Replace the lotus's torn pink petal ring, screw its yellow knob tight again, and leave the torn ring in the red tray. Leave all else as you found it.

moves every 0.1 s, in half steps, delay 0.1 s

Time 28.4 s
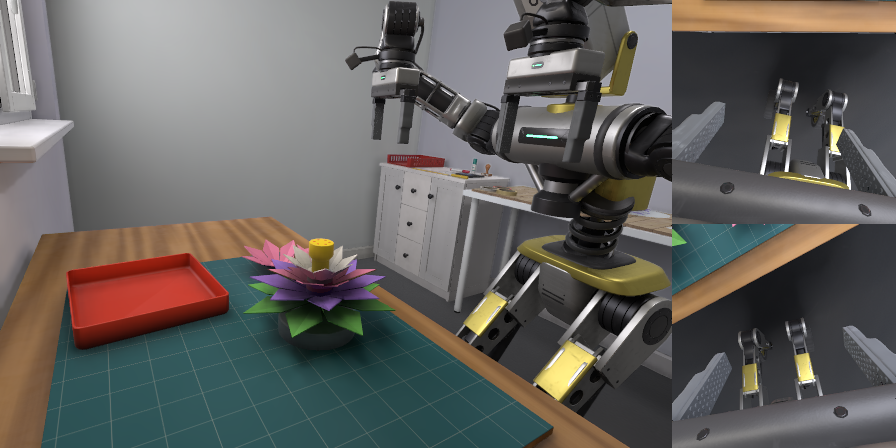C516 R527506440500600500469500595110e535463510 L570505380500600500469500595110e614463324

hold
B503500505
B511500518
B522501535
R498502497 B532502551
L500502497 B539502562
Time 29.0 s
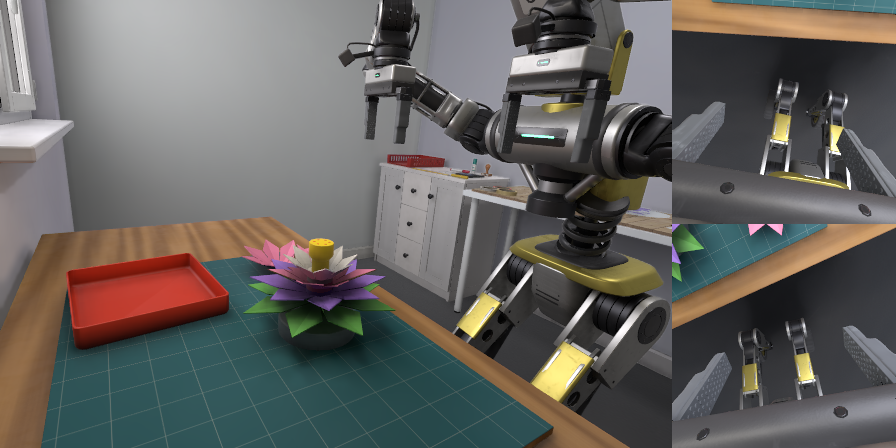C516 R520506427500600500460500592110e522463498 L569505372500600500460500592110e617463320

R500500497 B542502567
B542502565
B537502559
R500500500 B530502548
B520501532
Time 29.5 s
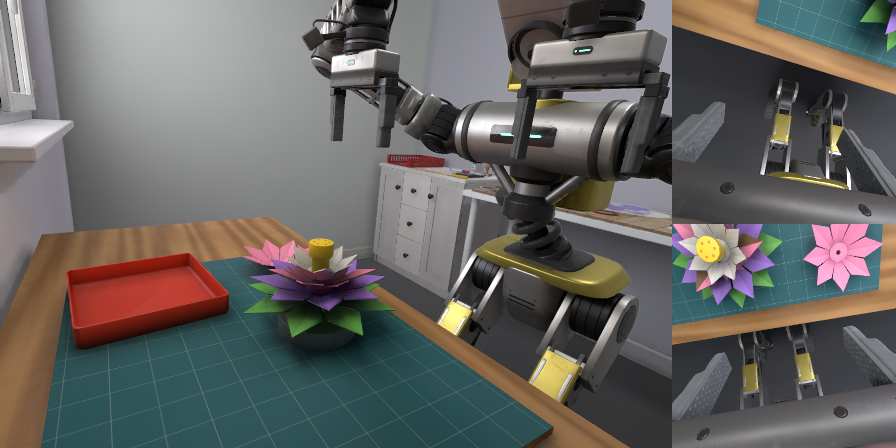C516 R508506395500600500441500581110e494463465 L568505352500600500441500580110e627463312

B508500514
R501500504 L498498501
R501498504 L500498503
hold
hold
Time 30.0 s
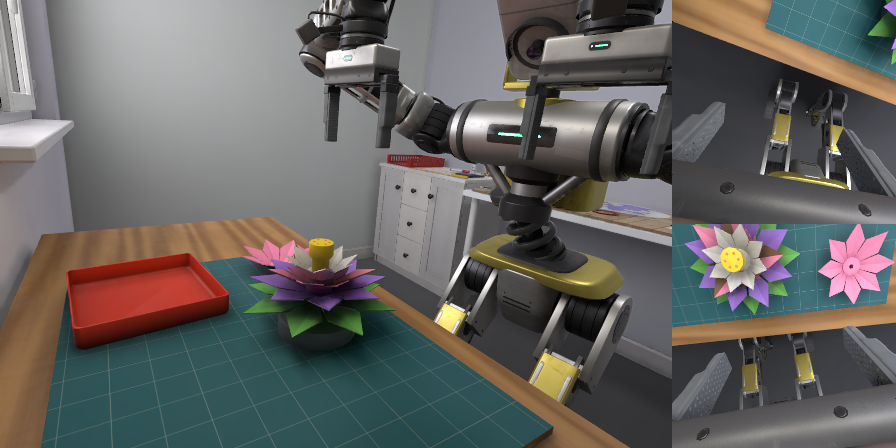C516 R507506392500600500439500579110e491463461 L568505350500600500439500579110e628463312

hold
hold
R494506509 L490504503500502500460
R487514520500502500500 L475510506500504500460
R475524536500504500500 L453516510500506500460
R466534551500506500500 L435522514500510500479
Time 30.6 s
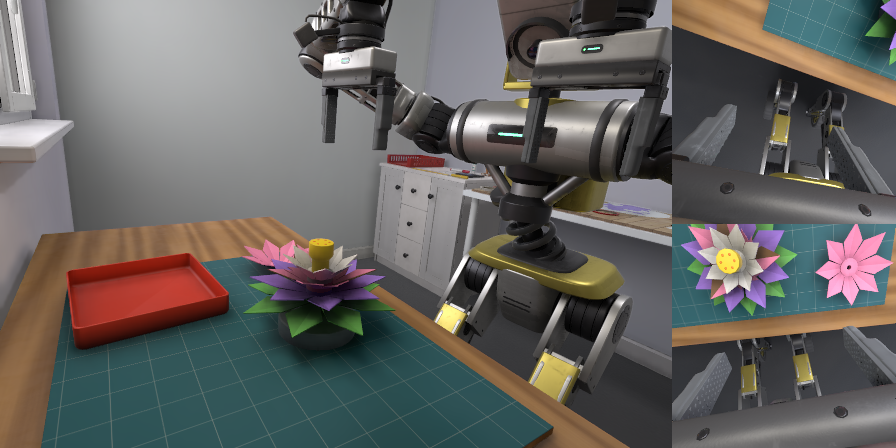C516 R505508394500600500440500580110e490465466 L564507351500600500440500580068e622462312

R456544565500506500500 L416530518500514500500
R451552574500506500500 L404534522500514500500e407496520
R447554580500508500500 L400536523500514500500e406500525
R449552578500508500500 L400536523498516501500e407508530
R453546570502506499500 L398536521500516503500e408514534
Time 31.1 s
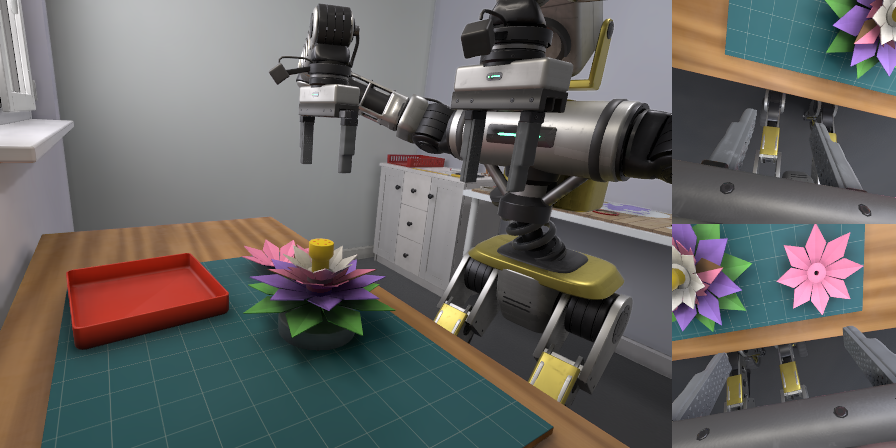C516 R493520413500600499445501583110e489477487 L541515357501600500450500587053e598462318

R460540560503506500500 L397536522501516502500
R472528543 L397536522501516502500
R485518526500502500500 L398536521498516501500
R491508512 L401536522498516501500
L407536520501514502500
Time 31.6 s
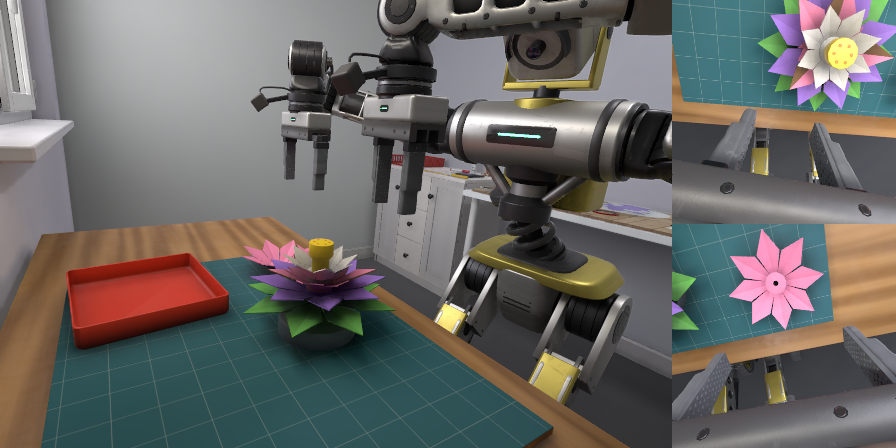C516 R486528425500600500448500585110e491483497 L514525363501600500464500593053e575470330

L422534516501512502500
L441530512500510503500
L463522508
L481514502498502501500
L494508499
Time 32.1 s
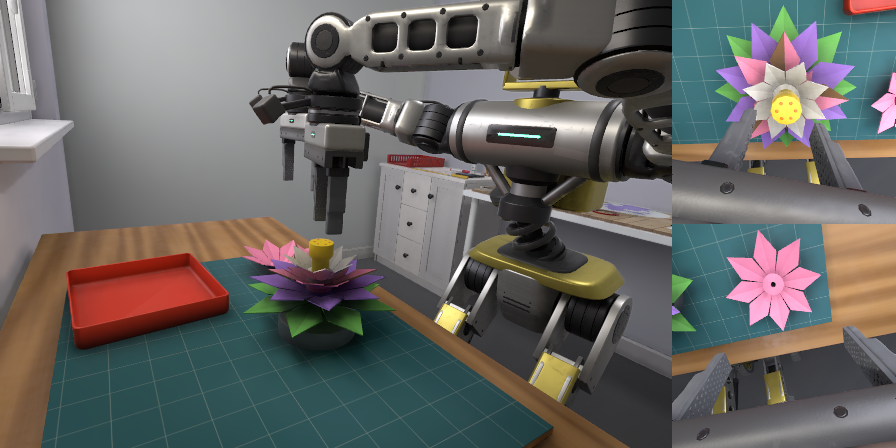C516 R485528425500600500448500585110e491483497 L498532367500600500472500596053e565476340

hold
hold
hold
L500502500
L500508500
L500518500
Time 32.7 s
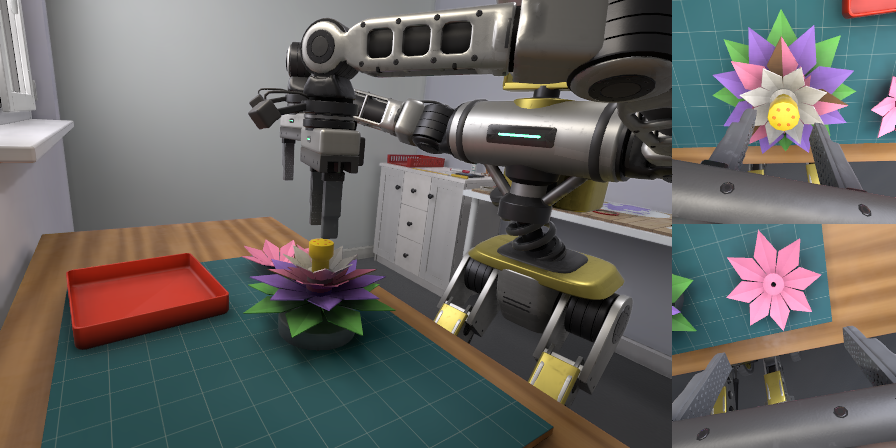C516 R485528425500600500448500585110e491483497 L498533367500600500472500596053e565477340

L499526498
L500530500501502502500
L500530500
L500522500
L500514500
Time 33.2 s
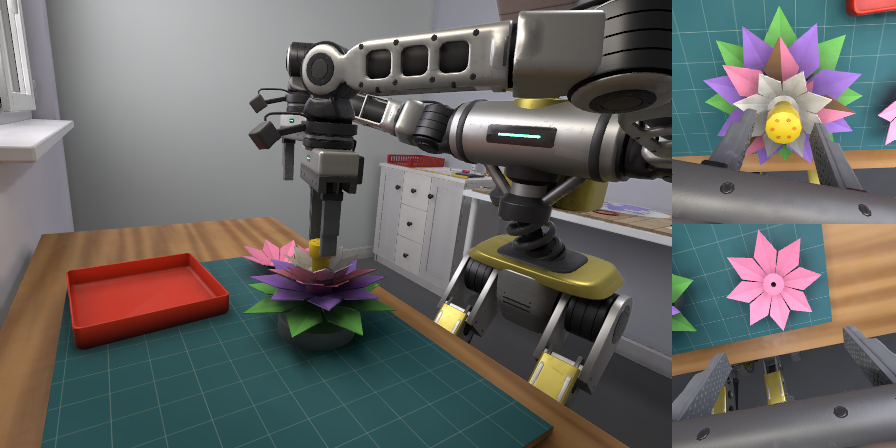C516 R485528425500600500448500585110e491483497 L498540366499600500473500596053e564480338

hold
hold
L500500500500500500460
L500500500500500500460
L500500500500500500460
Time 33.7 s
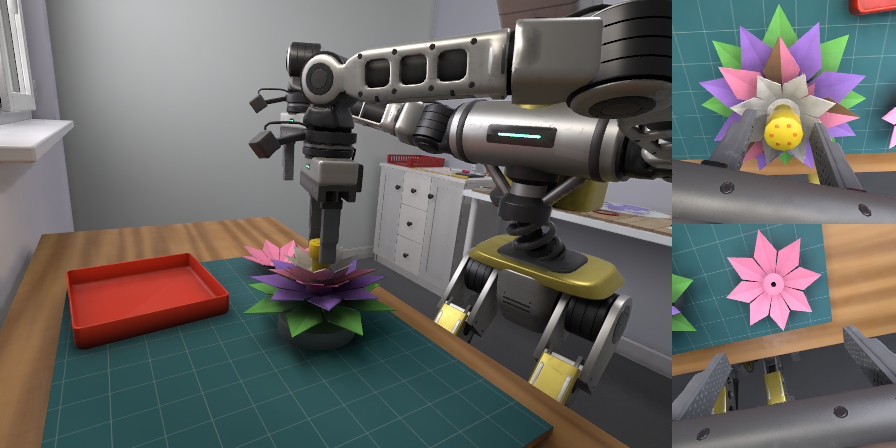C516 R485528425500600500448500585110e491483497 L498541366499600500473500596036e564481338

L500500500500500500490
L500500500500500500490
L500500500500500500490
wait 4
L500506500500496500500e500494503
L500512500500488500500
L500514500502470499500
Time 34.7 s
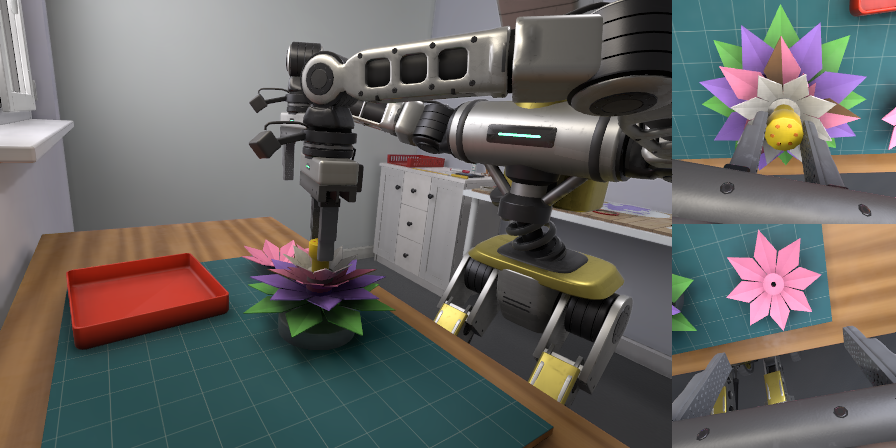C516 R485528425500600500448500585110e491483497 L498541366499600500469500595032e564480339

R500502500 L500514500502456499500
L500514500502468499500
hold
hold
L500514500500456500500
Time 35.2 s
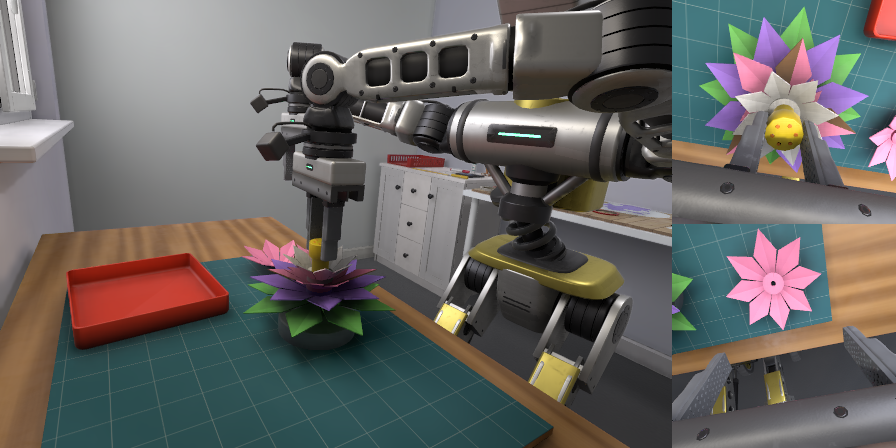C516 R486528425500600500448500585110e491483497 L498541366499600500451500587032e564479339

L500514500502412499500
L500514500502394499500
L500512500502394499500
L500512500500394500500e500488507
L500512500500394500500e500484510
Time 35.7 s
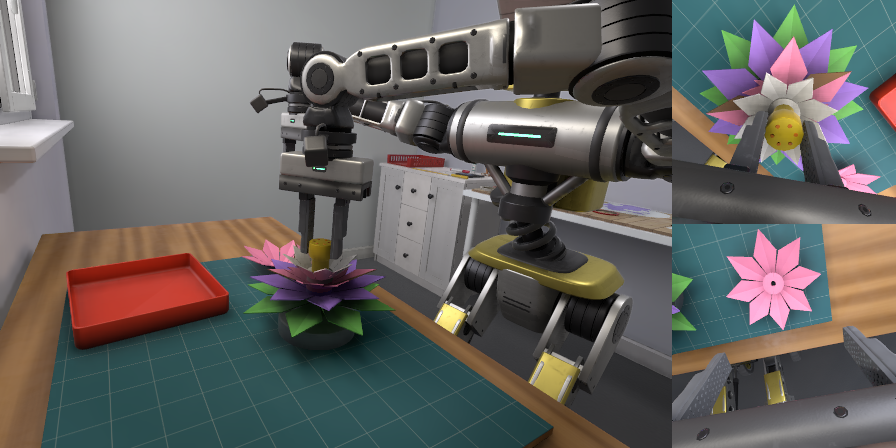C516 R486528425500600500448500585110e491483497 L498541366499600500402500517032e564476340

L500512500502392499500
L500510500500392500500
L500510500500394500500
L500510500500394500500
L500508500500392500500
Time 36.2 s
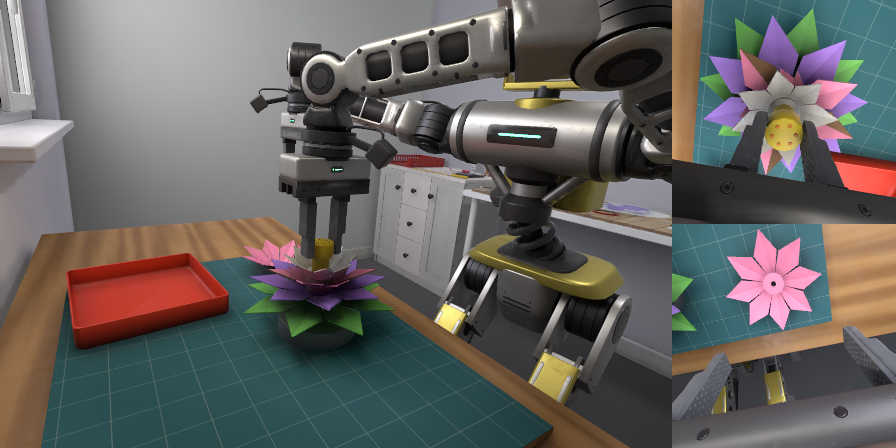C516 R486528425500600500448500585110e491483497 L498541366500600500423500436032e564473342

L500508500500392500500e500484513
L500508500500394500500e499482516
L500508500500394500500e499482516
L500506500500392500500e499484516
L500506500500392500500
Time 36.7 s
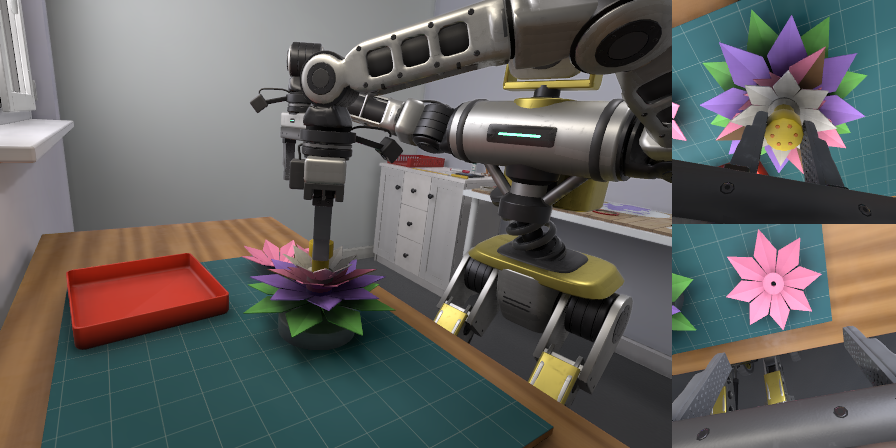C516 R486528425500600500448500585110e491483497 L498541366500600499519499402032e564468347

L500506500500392500500e499496506
L500504500500394500500
L500504500500394500500e500502500
L500504500500392500500
L500502500500392500500e500502497
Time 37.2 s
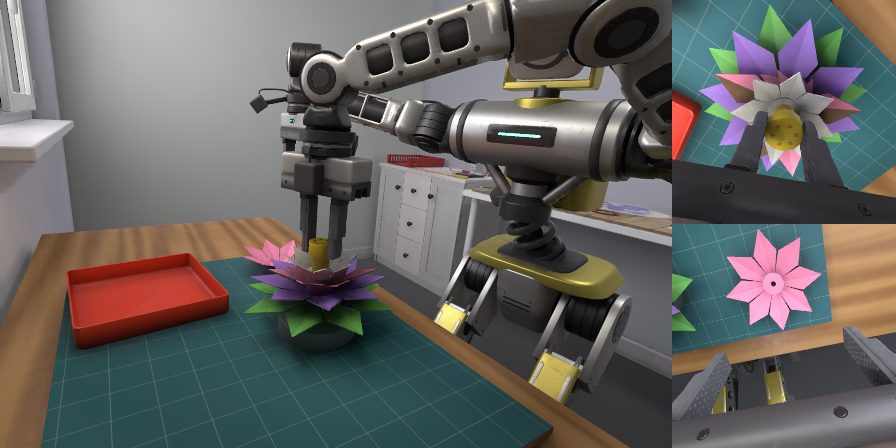C516 R486528425500600500448500585110e491483497 L498541366500600500592499460032e564467348

L500502500500394500500
L500502500501394502500e502500496
L500500500501394502500
L500500500500394500500
L500500500500400500510
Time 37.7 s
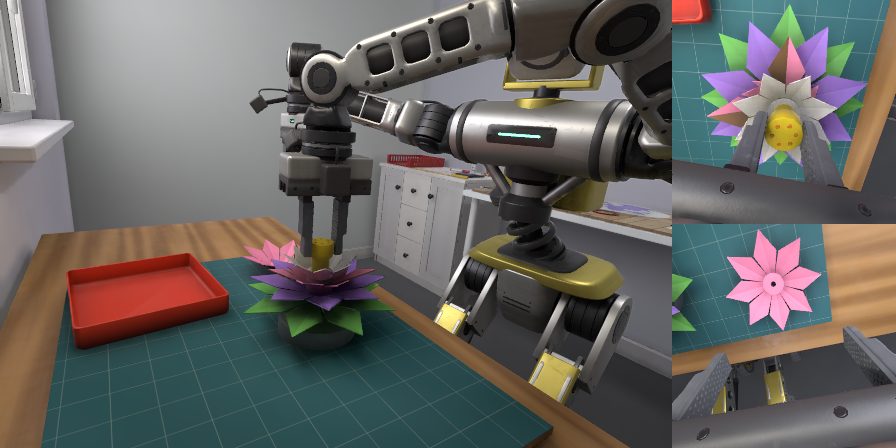C516 R485528425500600500448500585110e491483497 L498541366500600500585500553032e564466349

L500498500500436500509
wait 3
L500500500500500500500
hold
hold
L500502500500546500500
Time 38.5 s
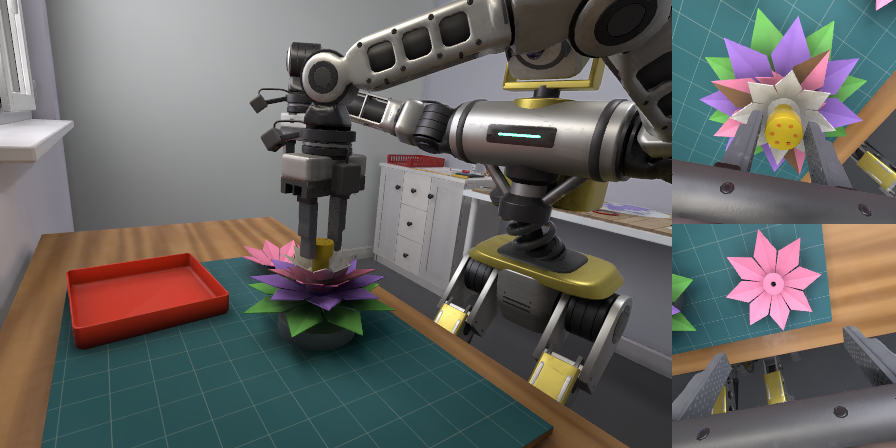C516 R485528425500600500448500585110e491483497 L498541366500600500566500575041e565464350

L500502500500592500500
L500500500500610500500
L500500500500610500500
L500500500500612500500
L500500500500612500500
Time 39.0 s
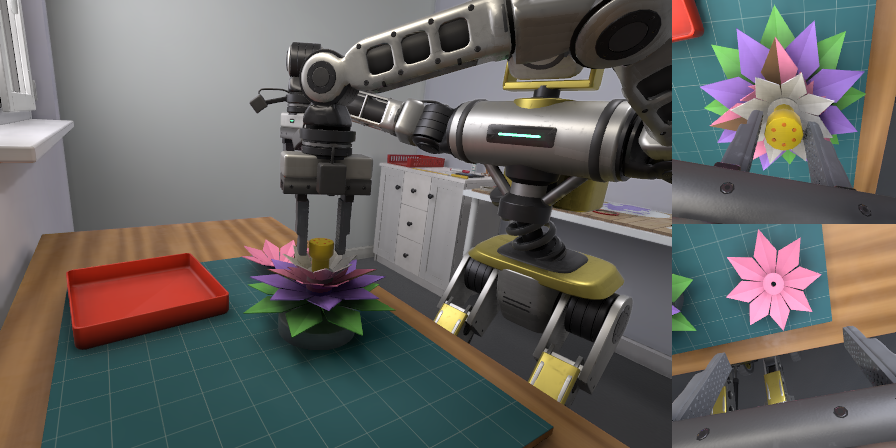C516 R486528425500600500448500585110e491483497 L498541367501600500600499502041e564469346

L500500500500612500500
L500500500500612500500
L500502500500612500500
L499500498500610500500
L500500500500610500500
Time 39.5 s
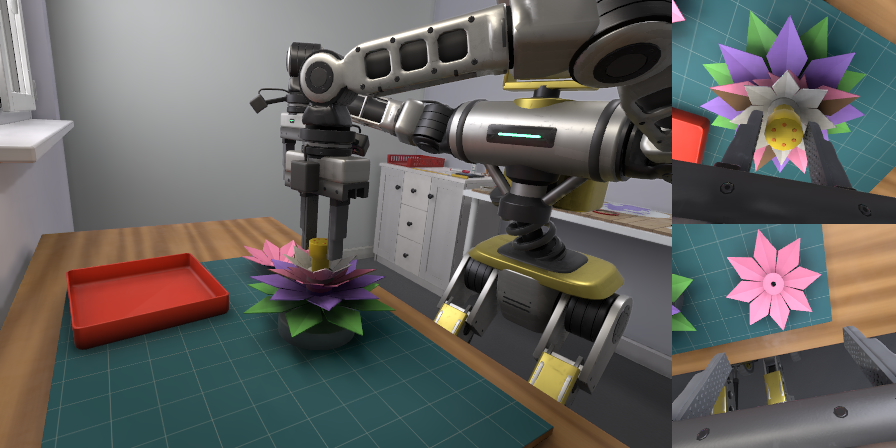C516 R485528425500600500448500585110e491483497 L498541366501600500553499415041e564474342

L500500500501612502500
L500502500500612500500
L500500500500612500500
L500500500500612500500e501508494
L500500500500612500500
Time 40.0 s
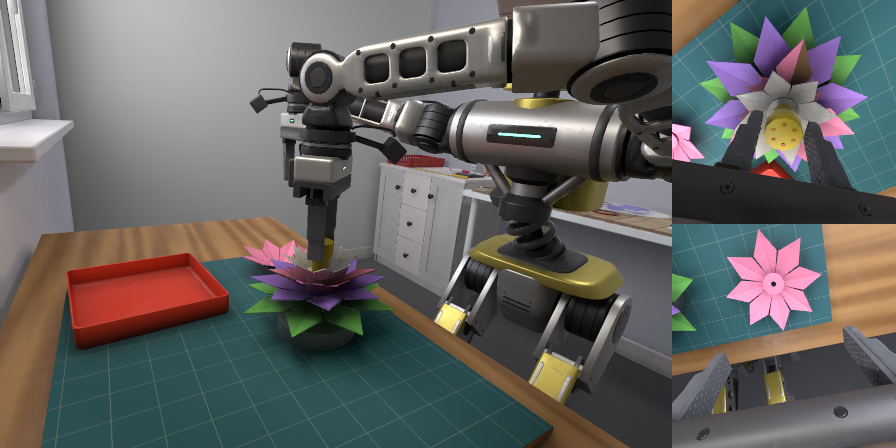C516 R485528425500600500448500585110e491483497 L498541366500600500456500410041e564478340

L500500500500612500500
L500500500500612500500
L500500500500612500500
L500500500500610500500
L500502500500610500500
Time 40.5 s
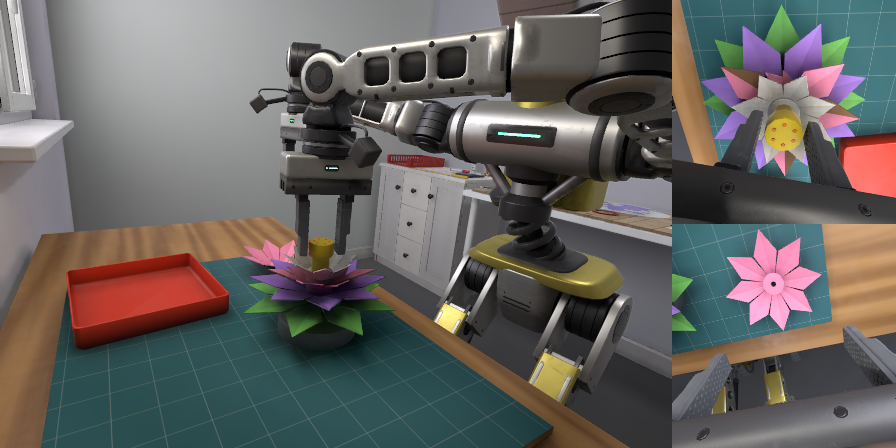C516 R486528425500600500448500585110e491483497 L498541366500600500400500491041e564481338

L500500500500612500500
L500500500500612500500
L500500500500612500500e500502500
L500500500500612500500
L500500500500612500500
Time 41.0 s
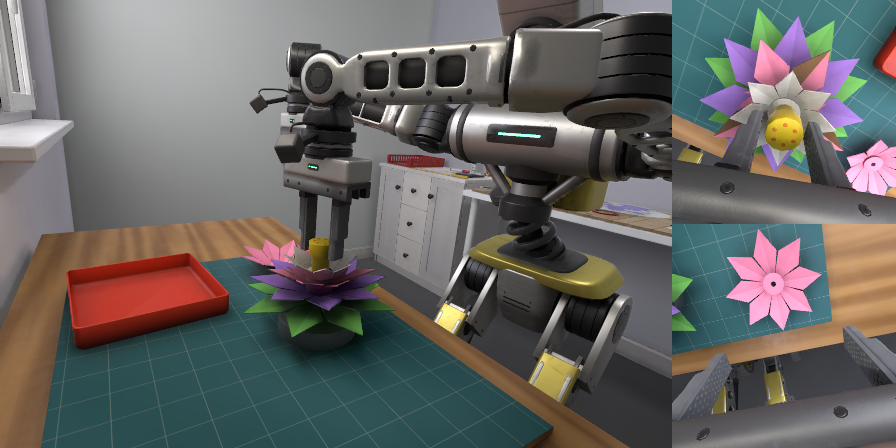C516 R485528425500600500448500585110e491483497 L498541366500600500440500580041e564483338

L500500500500612500500
L500500500500604500500
L500500500500566500500
hold
L500500500500504500500
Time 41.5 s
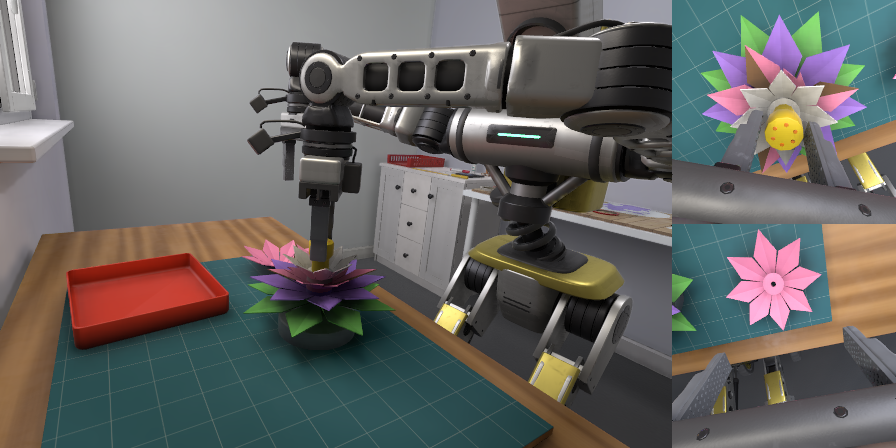C516 R485528425500600500448500585110e491483497 L498541366500600500516500599041e564485337

L500500500500500500460
hold
hold
hold
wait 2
L500502500500484500500
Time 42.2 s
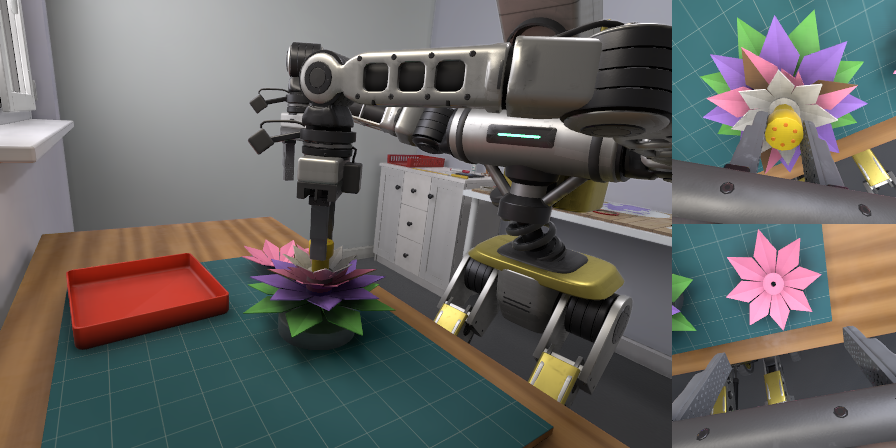C516 R485528425500600500448500585110e491483497 L498541366500600500517500599032e564485337

L500506500500462500500
L500506500500432500500
L500506500500406500500
L500506500500394500500
L500506500500392500500
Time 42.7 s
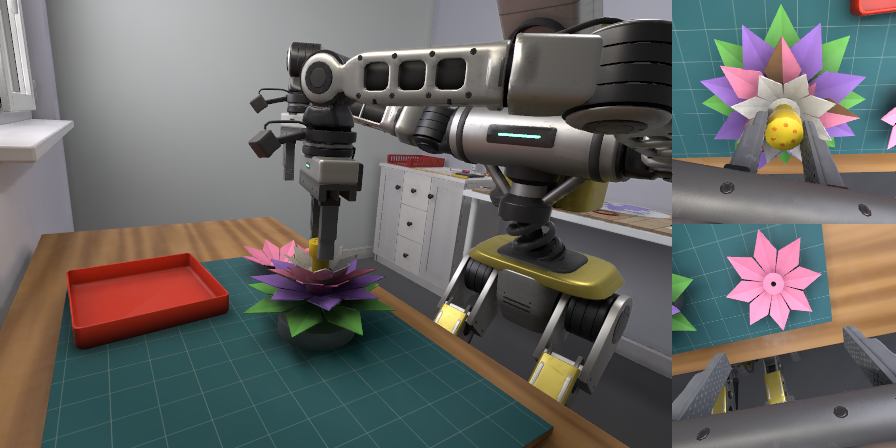C516 R486528425500600500448500585110e491483497 L498541366500600500453499588032e564484337

L500506500500390500500e500490503
L500506500500390500500
L500506500500390500500
L500506500500390500500
L500506500502390499500e499488506
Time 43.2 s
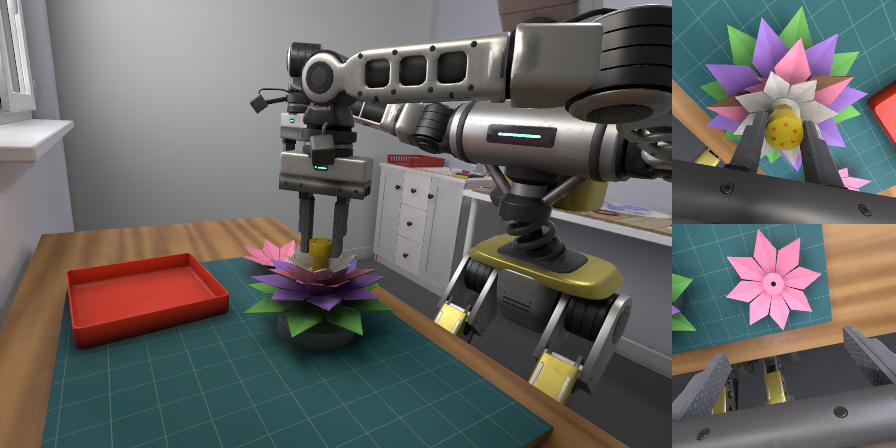C516 R486528425500600500448500585110e491483497 L498541366499600500400499509032e564482338

L500506500502390499500
L500506500500390500500
L500506500500390500500
L500506500500390500500
L500506500500390500500
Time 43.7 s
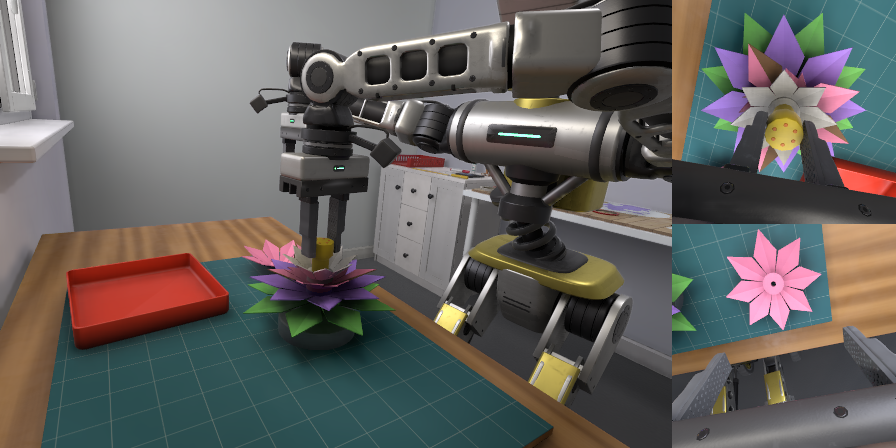C516 R486528425500600500448500585110e491483497 L498541366499600500431499428032e564479339

L500506500502390499500
L500506500502392499500e500484510
L500506500500392500500
L500504500500390500500
L500504500500390500500
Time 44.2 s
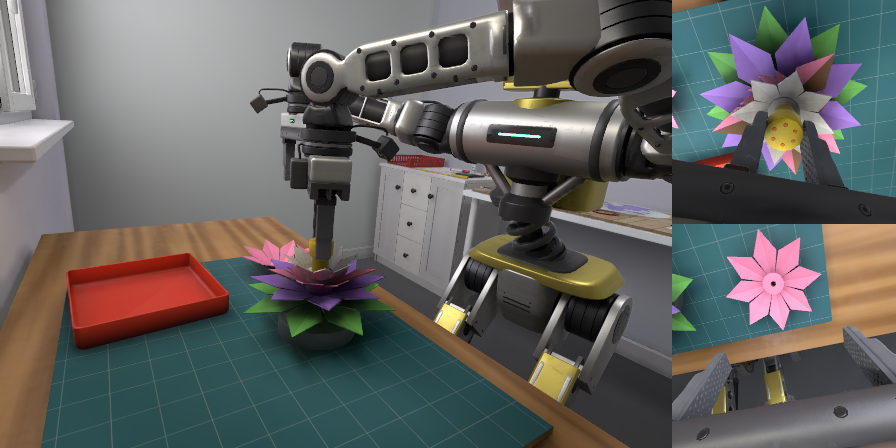C516 R486528425500600500448500585110e491483497 L498541366500600500532500405032e564474342

L500504500500390500500
L500504500502390499500
L500502500502390499500
L500502500500390500500
L500502500500390500500
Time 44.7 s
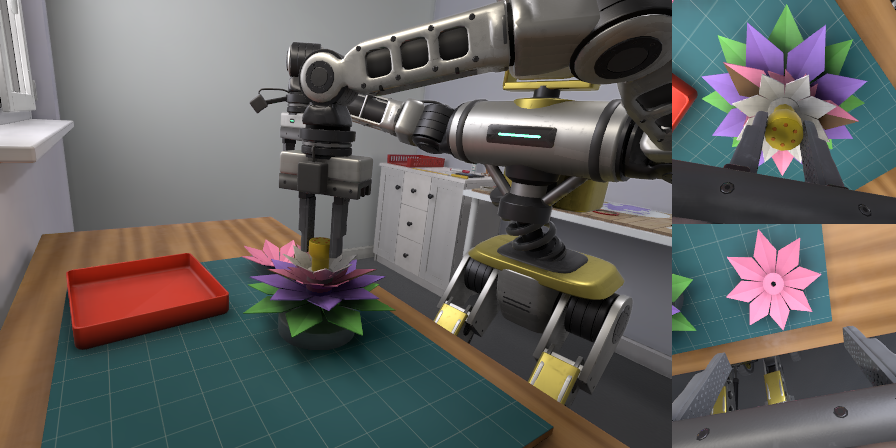C516 R486528425500600500448500585110e491483497 L498541366500600500597500476032e564471344

L500500500500392500500e500478517
L500500500500392500500
L500500500500392500500
L500498500500398500510
L500498500500434500509
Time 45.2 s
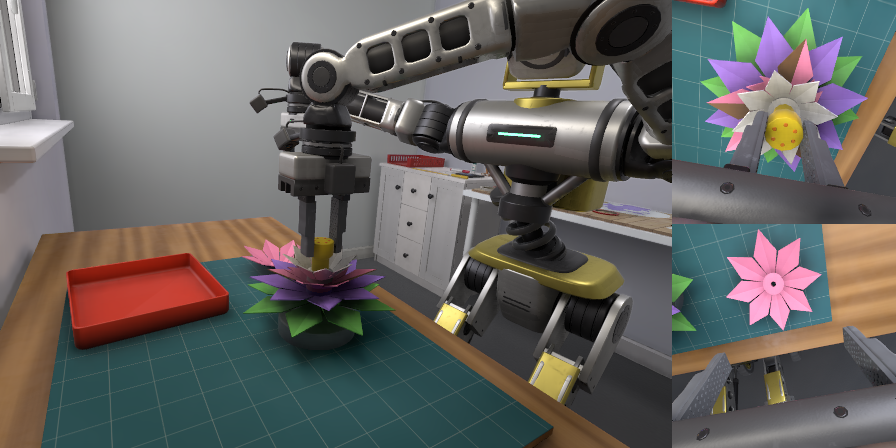C516 R485528425500600500448500585110e491483497 L498541366500600500574500567032e565466349

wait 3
L500500500500500500500
hold
hold
L500502500500546500500
L500502500500592500500
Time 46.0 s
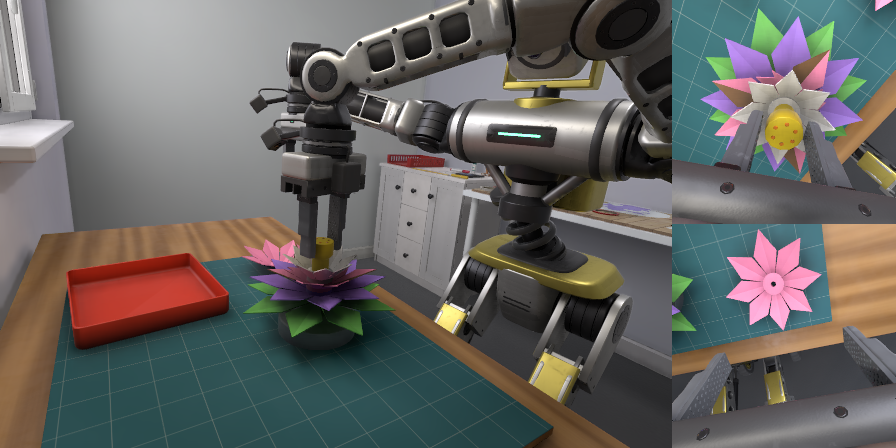C516 R485528425500600500448500585110e491483497 L498541366500600500569500573041e565466348

L500500500500610500500
L500498500500610500500
L500500500500612500500
L500502500500612500500
L500500500500612500500
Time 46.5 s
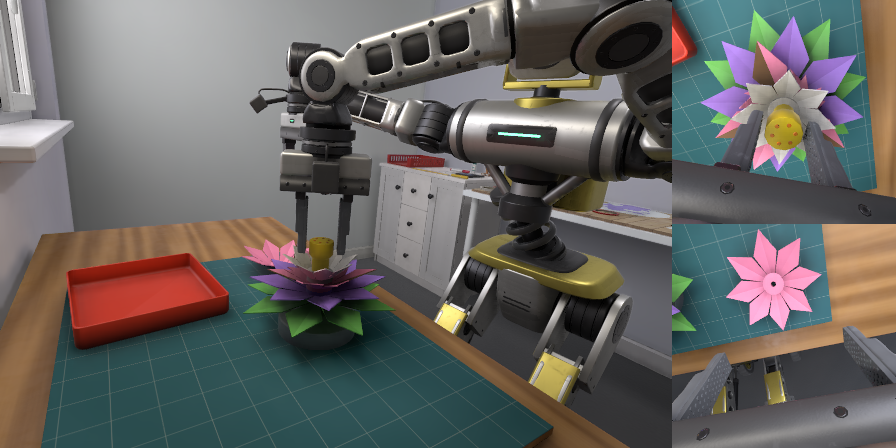C516 R485528425500600500448500585110e491483497 L498541366501600500598500481041e564471344

L500500500500612500500
L499500498500612500500
L500500500500610500500e500512493
L500500500500610500500
L501500502500612500500
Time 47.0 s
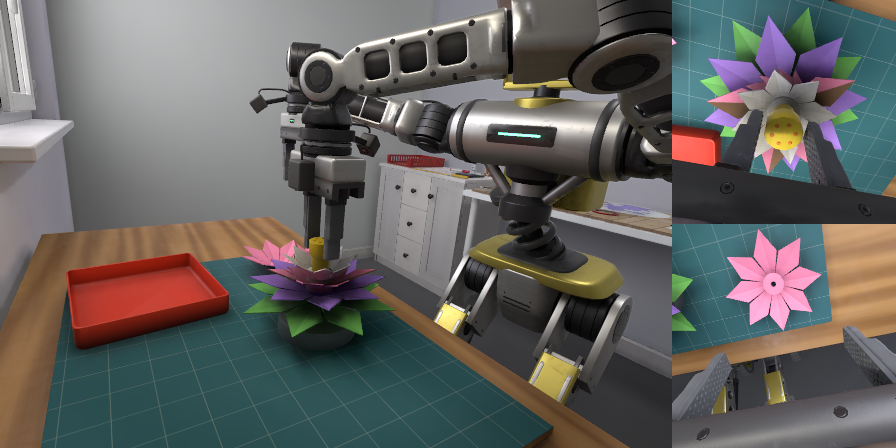C516 R485528425500600500448500585110e491483497 L498541366501600500536499407041e564475341

L500502500501612502500
L500500500501612502500
L500500500500612500500
L500500500500612500500
L500500500500612500500e500506497
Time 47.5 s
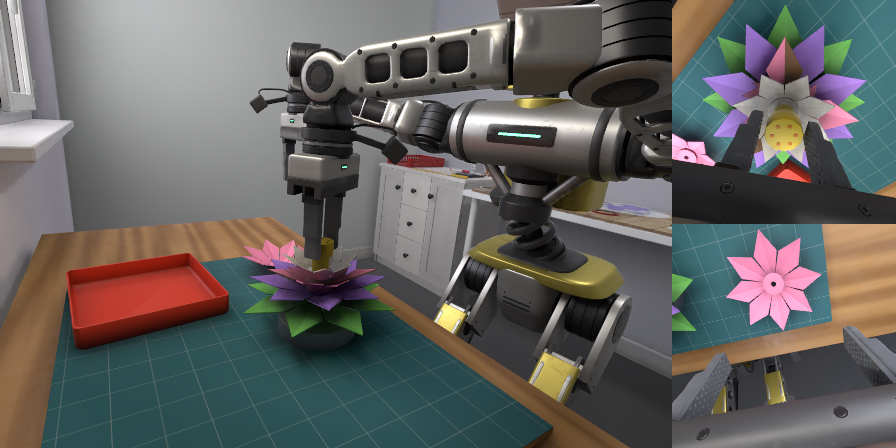C516 R485528425500600500448500585110e491483497 L498541366500600500439500421041e564479339

L500500500500612500500
L498500501498612501500
L500500500500612500500
L500500500500612500500
L500500500500610500500
